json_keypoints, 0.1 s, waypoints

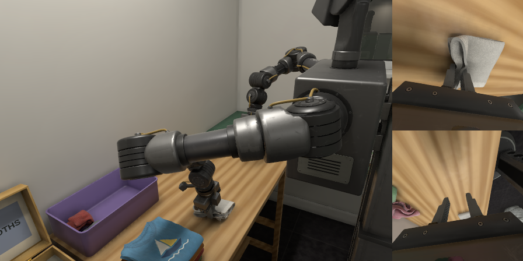R 414 -277 152, 0 34 -94, -100 1 1, 39. L 392 131 21, 1 -27 -96, 3 -96 27, 14. Base. Camera -8 794 662, 52 -77 -37, -83 -55 -4
{"right": {"points": [414.4, -317.2, 264.8, 443.6, -276.8, 151.7, 384.5, -276.4, 152.0]}, "left": {"points": [390.4, 162.8, 137.1, 392.0, 114.8, 25.9, 391.0, 147.2, 17.0]}, "base": [0.0, 0.0, 0.000]}

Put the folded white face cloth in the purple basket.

{"right": {"points": [414.3, -316.2, 265.4, 443.5, -276.8, 152.1, 385.4, -276.4, 152.2]}, "left": {"points": [390.5, 161.9, 136.1, 392.3, 116.9, 23.9, 391.4, 145.5, 16.3]}, "base": [0.3, 0.0, 0.000]}
